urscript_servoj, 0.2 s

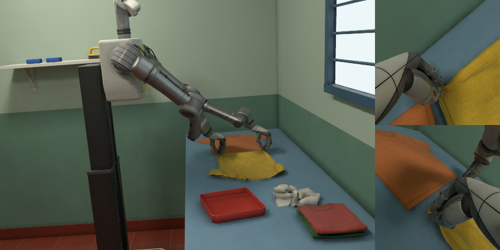R joints 55 -12 -110 55 12 -47 110, 490 295 837, -1 16 -99, 93 36 5, 0, tips 18 47 132, 26 61 136, 7 59 134, -12 55 131. L joints 39 27 -50 49 31 -32 33, 763 295 837, 0 0 -100, -100 9 0, 0, tips 18 -45 133, 25 -60 135, 6 -60 135, -11 -55 131. Torso joints 938. Base. Camera 336 -1795 1482, -1 98 -22, 100 -1 -7
servoj([0.9649, -0.2086, -1.9207, 0.9605, 0.2089, -0.8217, 1.9184]) # right
rq_move(255) # right
set_thumb([0.018, 0.047, 0.132]) # right
set_index([0.026, 0.061, 0.136]) # right
set_middle([0.007, 0.059, 0.134]) # right
set_ring([-0.012, 0.055, 0.131]) # right
servoj([0.6779, 0.4703, -0.8777, 0.8632, 0.5449, -0.5672, 0.5705]) # left
rq_move(255) # left
set_thumb([0.018, -0.045, 0.133]) # left
set_index([0.025, -0.060, 0.135]) # left
set_middle([0.006, -0.060, 0.135]) # left
set_ring([-0.011, -0.055, 0.131]) # left
set_torso([0.938])
set_base([0.000, 0.000, 0.0000])

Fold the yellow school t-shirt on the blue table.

servoj([0.9324, -0.2330, -1.9093, 0.8980, 0.1691, -0.7914, 1.9108]) # right
rq_move(254) # right
set_thumb([0.018, 0.057, 0.128]) # right
set_index([0.023, 0.050, 0.132]) # right
set_middle([0.007, 0.058, 0.134]) # right
servoj([0.6874, 0.4645, -0.8859, 0.8229, 0.5752, -0.5408, 0.5432]) # left
rq_move(254) # left
set_thumb([0.019, -0.057, 0.128]) # left
set_index([0.023, -0.050, 0.131]) # left
set_middle([0.006, -0.056, 0.133]) # left
set_base([0.000, 0.000, 0.0002])
